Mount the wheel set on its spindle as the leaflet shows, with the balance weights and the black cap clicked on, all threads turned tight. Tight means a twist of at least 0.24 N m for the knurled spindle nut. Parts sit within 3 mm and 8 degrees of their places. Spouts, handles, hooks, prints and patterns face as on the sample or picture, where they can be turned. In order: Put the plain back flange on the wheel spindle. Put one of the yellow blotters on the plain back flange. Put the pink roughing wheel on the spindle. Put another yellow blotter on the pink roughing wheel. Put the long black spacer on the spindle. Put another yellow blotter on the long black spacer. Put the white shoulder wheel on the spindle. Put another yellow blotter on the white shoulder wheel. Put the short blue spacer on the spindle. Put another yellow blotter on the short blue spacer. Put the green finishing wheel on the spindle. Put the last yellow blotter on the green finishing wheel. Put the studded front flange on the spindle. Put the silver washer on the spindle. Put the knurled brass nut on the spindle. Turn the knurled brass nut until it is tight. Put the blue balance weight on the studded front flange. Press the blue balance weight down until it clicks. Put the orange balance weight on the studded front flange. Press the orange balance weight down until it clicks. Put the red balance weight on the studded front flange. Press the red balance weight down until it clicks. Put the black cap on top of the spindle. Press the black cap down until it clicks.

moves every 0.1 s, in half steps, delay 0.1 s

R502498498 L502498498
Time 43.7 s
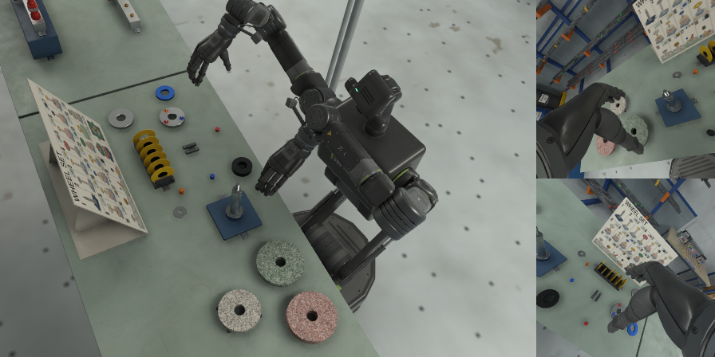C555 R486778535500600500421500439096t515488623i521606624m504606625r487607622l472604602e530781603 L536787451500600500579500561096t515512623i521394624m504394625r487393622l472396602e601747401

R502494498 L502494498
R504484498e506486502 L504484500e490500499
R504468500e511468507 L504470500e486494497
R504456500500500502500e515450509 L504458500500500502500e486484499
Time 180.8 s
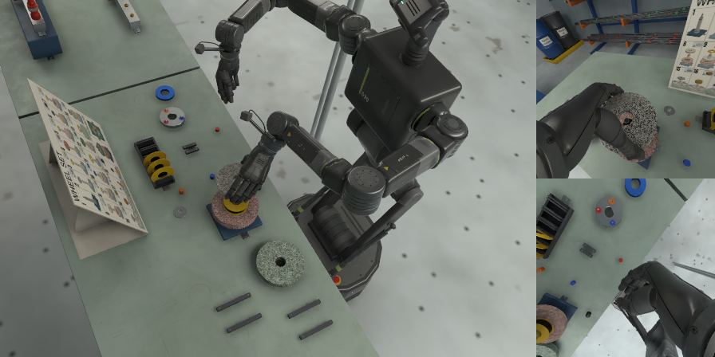C555 R500814545530565430469576557012t515534625i524560625m507561625r490540566l478539560e538764629 L508811461461591511528500596096t516520619i521387621m504388622r487390620l472396602e586755421

L504534496502500502500
L504538498
L502530500t497486503i497519505
L504522500
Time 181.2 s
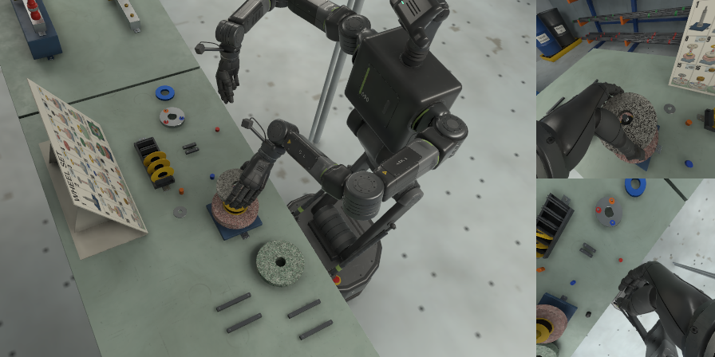C555 R500814544530565430469576557012t515534625i524560625m507561625r490540566l478539560e538764629 L508818460460591512528500596096t515520619i521388621m504388622r487390620l472396602e586760420

L504520500e498508504
L504526498e498510504
L504538498e495518508
L504552498e495530510
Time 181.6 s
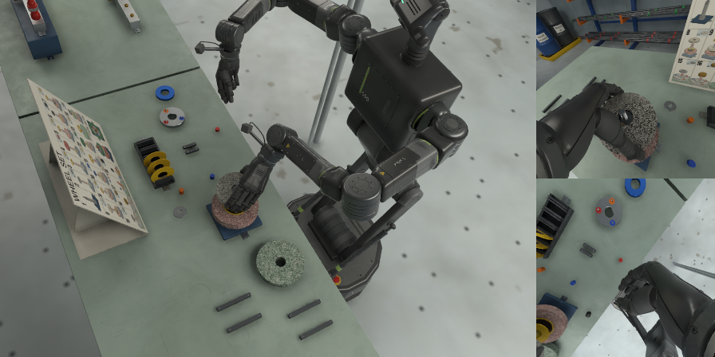C555 R500815545530565430469576557012t515534625i524560625m507561625r490540566l478539560e538764629 L508824460460591512528500596096t515520619i521388621m504388622r487391620l472396602e585763421

L504552498e497532508
L502542498e497526508
L502528498e500518504
L504514498e498512506
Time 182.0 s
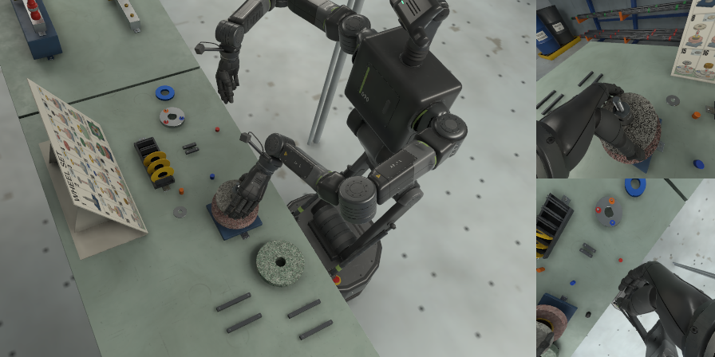C555 R500814545530565430469576557012t515534625i524560625m507561625r490540566l478539560e538764629 L508834460460591512529500596096t515520619i521388621m504388622r487391620l472396602e585768422

L504506498e498504504
hold
hold
L502500498t498488503i498513504m501507501r502506502
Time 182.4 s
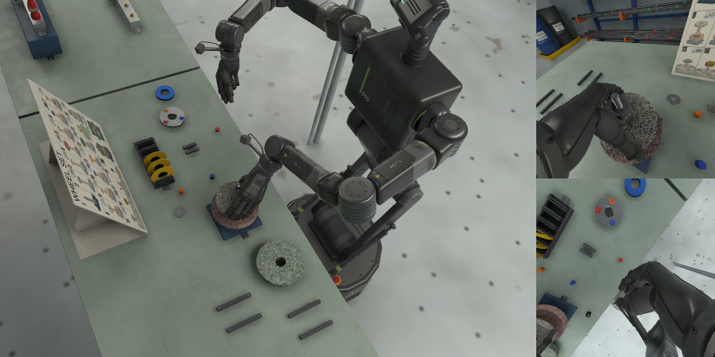C555 R500814545530565430469576557012t515534625i524560625m507561625r490540566l478539560e538764629 L508835460460591512528500596096t516521619i521387621m504388622r487390620l472396602e585769423

Lt499496501i499504501m500502500r501502501
Lt500501500i500499500m500499500r500499500
Lt500501499i500499499m500499499r500499499l500498499
Lt500502499i500499499m500498499r500498498l500497498
Lt500502498i500498498m500498498r500498498l500497498
Lt499504497i500494496m500495496r500493495l500493495
Lt501509492i500490492m500490492r501491494l499488490
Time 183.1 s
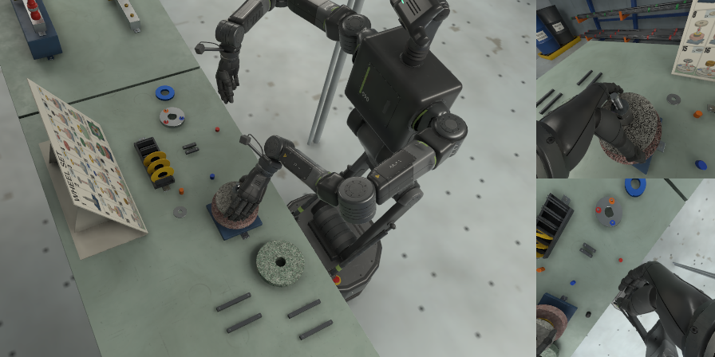C555 R500814544530565430469576557012t515534625i524560625m507561625r490540566l478539560e538764629 L508835460460591512528500596096t516524617i521385619m504385620r487387618l472392600e585769423

Lt498508494r500491493l499489490
Lt499504497r500492494l499493493
L504496500t499500500
L506490500
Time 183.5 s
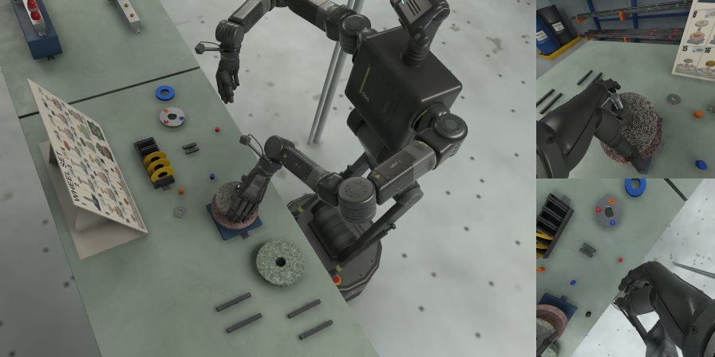C555 R500814544530565430469576557012t515534625i524560625m507561625r490540566l478539560e538764629 L508835460460591512528500596096t515532611i521376611m504376613r487376610l470380589e585769423

L510480497t500499500
L523468494
L535458489
L549450484
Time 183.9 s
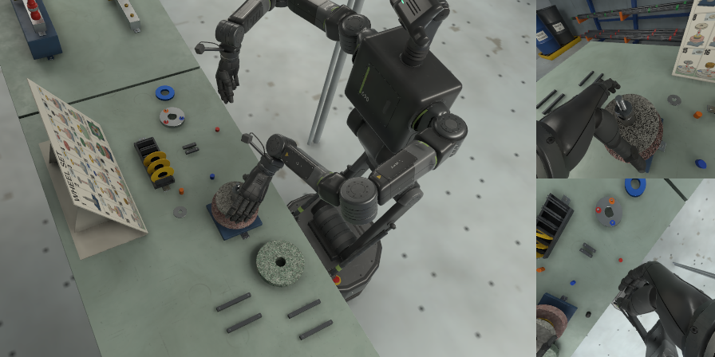C555 R500814545530565430469576557012t515534625i524560625m507561625r490540566l478539560e538764629 L511831460460591512528500596096t515531611i521375611m504375613r487375609l470380589e587766419

L562448477504498500500e538466455
L573456464510494497500e550470448
L576464450519488494500e570478435
L575476438527482492500e582488434
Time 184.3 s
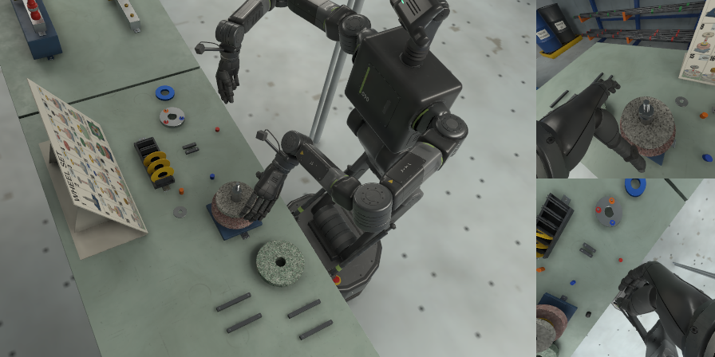C555 R500814545530565430469576557012t515534625i524560625m507561625r490540566l478539560e538764629 L523822454461591515526495596096t515531611i521375611m504375613r487375609l470380589e597761409

L574486434531480492500e589496439
L572488432533478491500e599496440
L572492432533480491500e603496448
L572492432533480491500
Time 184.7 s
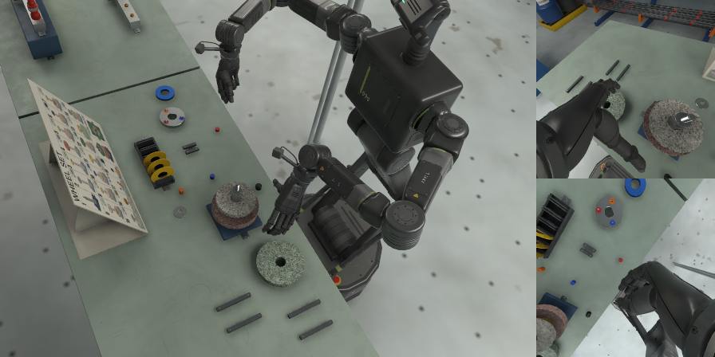C555 R500815544530565430469576557012t515534625i524560625m507561625r490540566l478539560e538764629 L537819442463588528511474596096t515531611i521375611m504375613r487375609l470380589e616760397

L572488432533480491500
L574490430533478491500
L572490432533478491500
L572490432533478491500
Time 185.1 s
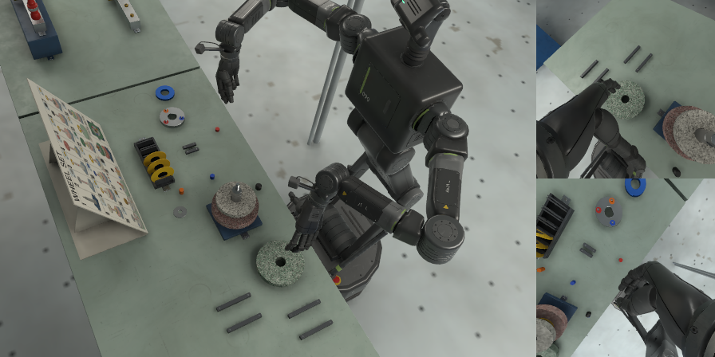C555 R500814544530565430469576557012t515534625i524560625m507561625r490540566l478539560e538764629 L551817429462583542496453588096t515531611i521375611m504375613r487375609l470380589e638760391

L574492432533478491500
L574492432533480491500
L572492434533480491500
L565492439529482492500
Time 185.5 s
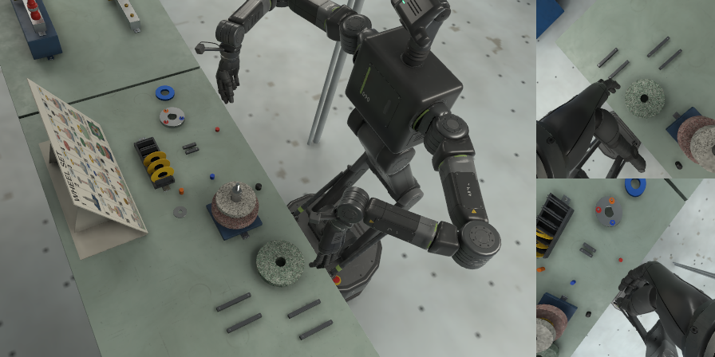C555 R500814544530565430469576557012t515534625i524560625m507561625r490540566l478539560e538764629 L565816416460574555481435574096t515531611i521375611m504375613r487375609l470380589e658760391

L559492447525482494500
L545494460519486494500
L531496470514492495500
L515498485508496497500
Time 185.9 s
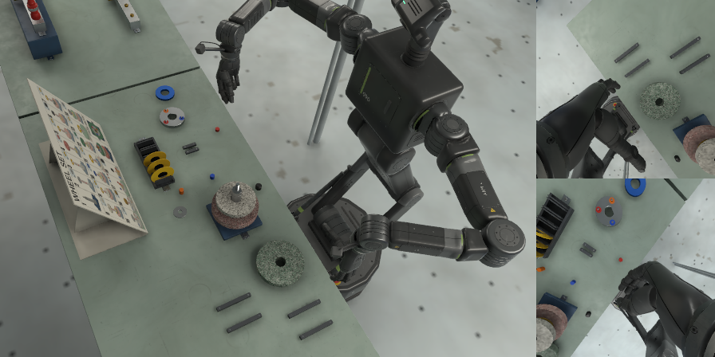C555 R500814544530565430469576557012t515534625i524560625m507561625r490540566l478539560e538764629 L576814407457566561470425559096t515531611i521375611m504375613r487375609l470380589e668759393

L504498494
hold
hold
hold
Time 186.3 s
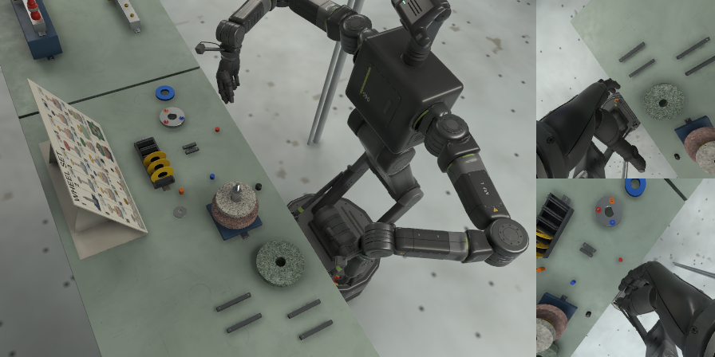C555 R500814544530565430469576557012t515534625i524560625m507561625r490540566l478539560e538764629 L577814406457565562469424557096t515531611i521375611m504375613r487375609l470380589e669759393

hold
hold
L500500502
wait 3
R483500487505502506500t500497499i500503500m500502500
R464502473513502513500m500503500 L500498500
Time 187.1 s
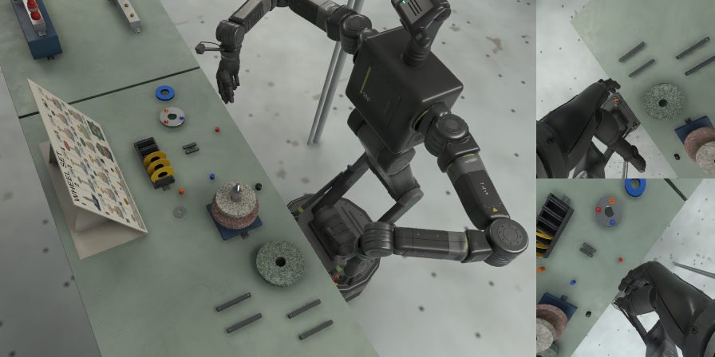C555 R500814544530565430468576557012t515533625i524560625m507561625r490540566l478539560e538764628 L577814406457565562469424557096t515531611i521375611m504375613r487375609l470380589e668759393

R441506455520504520500t500497500
R426508444524506524500
R415512435528506528500e434508402
R411512432530506531500
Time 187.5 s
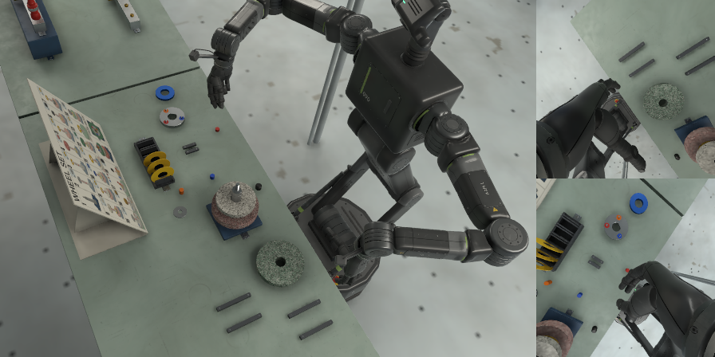C555 R488816536518578440461562568018t515530624i524563625m507564625r490540566l478539560e526767613 L576814406457565562469424557096t515531611i521375611m504375613r487375609l470380589e668759393

R411510432531506533500
R411510432529508533500
R411512432529508533500 L502498502
R411512432529506533500
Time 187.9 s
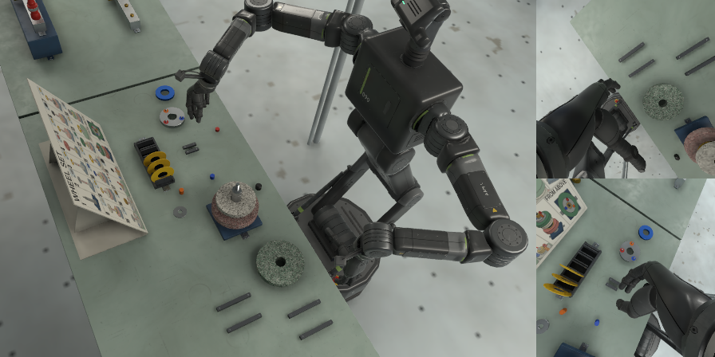C555 R469819523499590456453538580018t515530625i524563625m507564625r490540566l478539560e517768590 L576814406457565562469424557096t515531611i521375611m504375613r487375609l470380589e668759393

R413514433532506531500e479496362
R413516435530506531500e491498361
R423526441526506528500e503506366
R438538455522506524500
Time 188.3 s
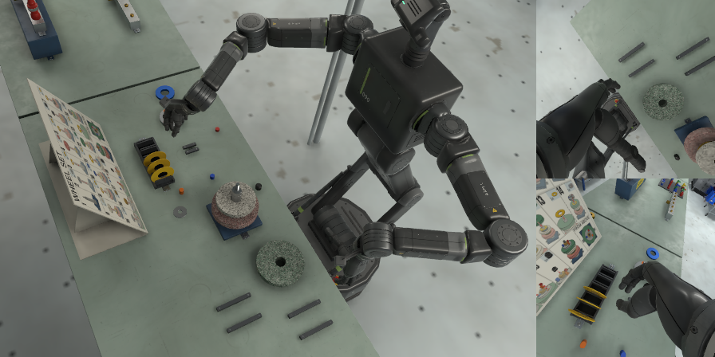C555 R451823510479595476452512587018t515530625i524563625m507564625r490540566l478539560e515768564 L576814405457565562469424557096t515531611i521375611m504375613r487375609l470380589e668759393

R462544475515504515500
R485542493
R496530504
hold
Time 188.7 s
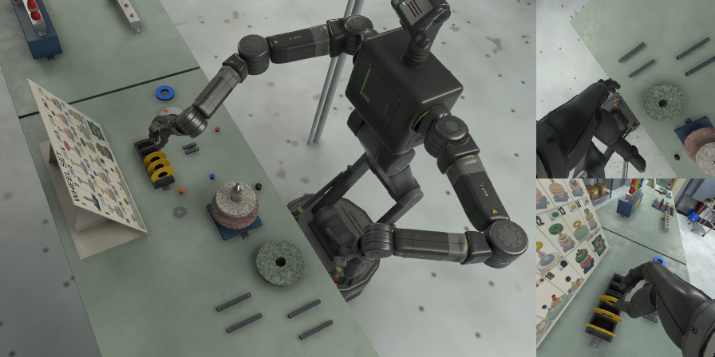C555 R444831505471594484453500588018t515530625i524563625m507564625r490540566l478539560e517772553 L576814405457565562469424557096t515531611i521375611m504375613r487375609l470380589e668759393

hold
hold
hold
hold
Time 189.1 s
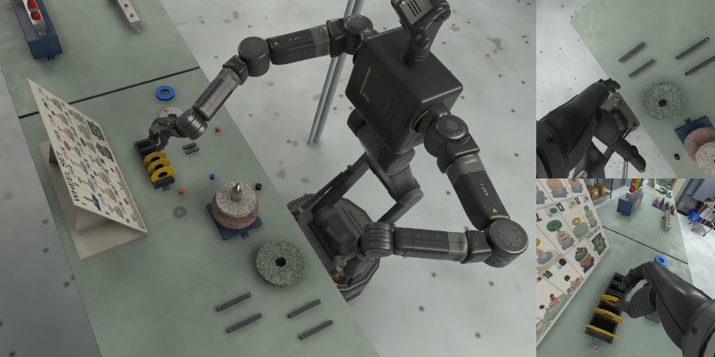C555 R444832505470594484453500588018t515530625i524563625m507564625r490540566l478539560e517773552 L576814405457565562469424557096t515531611i521375611m504375613r487375609l470380589e668759393

R502498504
R502498506
R501498508
hold
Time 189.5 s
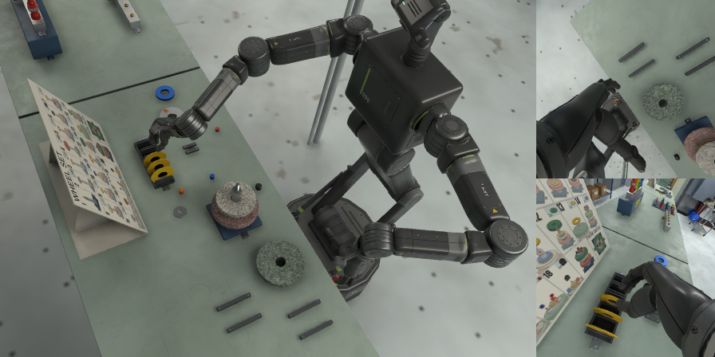C555 R444832505470594484453500588018t515530625i524563625m507564625r490540566l478539560e517773553 L576814405457565562469424557096t515531611i521375611m504375613r487375609l470380589e668759393

hold
hold
R502514500500500502500
R504530500
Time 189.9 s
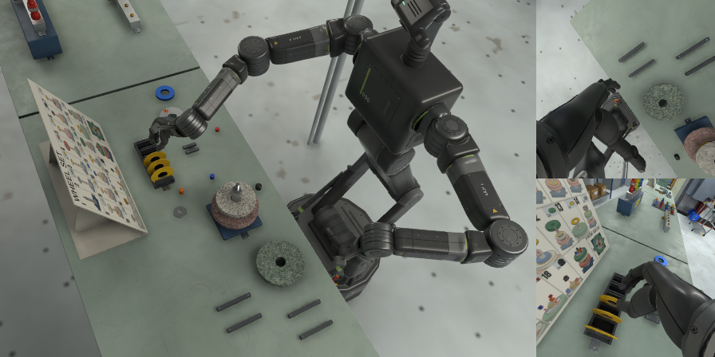C555 R444833506470594484453500588018t515530625i524563625m507564625r490540566l478539560e517773553 L576814405457565562469424557096t515531611i521375611m504375613r487375609l470380589e668759393

R504540500
R502536502
R502532502
R502524502
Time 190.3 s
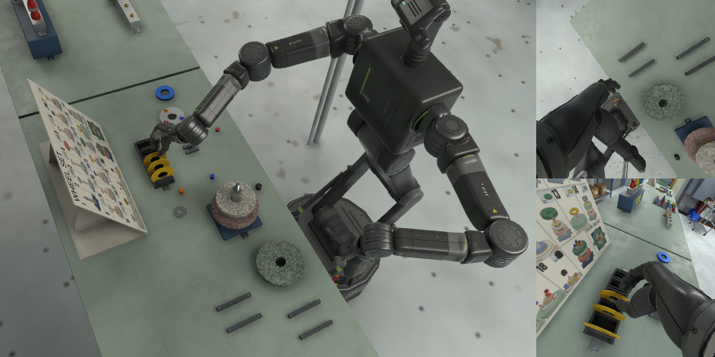C555 R444840505470594484453500588018t515530625i524563625m507564625r490540566l478539560e518777551 L576814405457565562469424557096t515531611i521375611m504375613r487375609l470380589e668759393

R502512502
hold
R500498504
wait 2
Rt500506500i500496500m500495500
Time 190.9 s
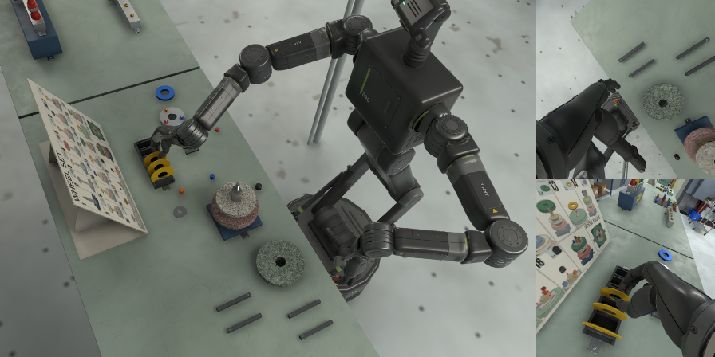C555 R444842505470594484453500588018t515530625i524563625m507564625r490540566l478539560e519778550 L576814406457565562469424557096t515531611i521375611m504375613r487375609l470380589e668759393

hold
Rt500506500i500496500m500495500
Rt500505500i499496500m500495500
Rt500505500i500496500m500495500
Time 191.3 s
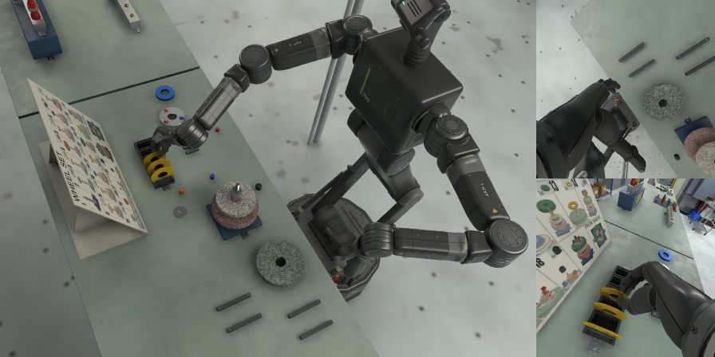C555 R444842505470594484453500588006t515537625i524558625m507557625r490540566l478539560e519778550 L576814405457565562469424557096t515531611i521375611m504375613r487375609l470380589e668759393

Rt500505500i500496500m500495500
Rt500505500i500496500m500495500
Rt500501499i500495500m500499499
Rt500504499i499499500m499498499
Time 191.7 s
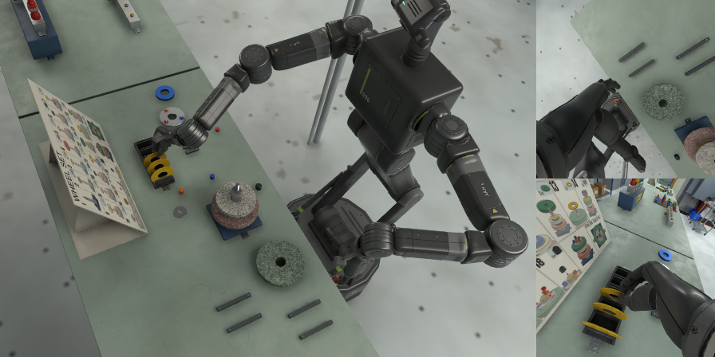C555 R444842505470594484453500588000t515539625i524554626m507554626r490540566l478539560e519778550 L576814405457565562469424557096t515531611i521375611m504375613r487375609l470380589e668759393

Rt500509497i499499499m499496498r500500498l501500498
Rt501512496i499499498m499495498r500500497
Ri499497498l501500497
Ri499496499r500500497
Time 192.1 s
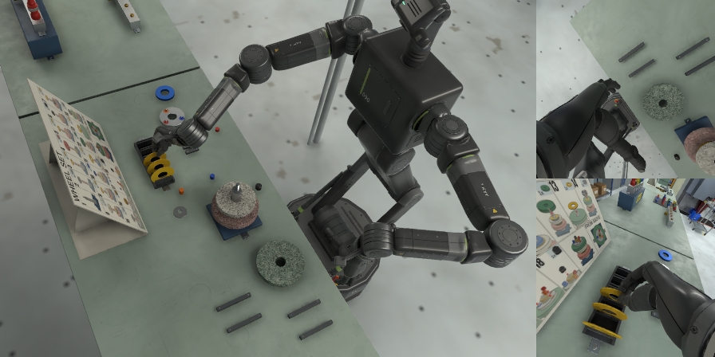C555 R444842505470594484453500588000t515541624i524555625m506554626r491540564l479539557e519778550 L576814405457565562469424557096t515531611i521375611m504375613r487375609l470380589e668759393

Rt501509497m500494497r500500497l500500498
Rr500500497l500500498
hold
Rr500500497l500501498
R502494502
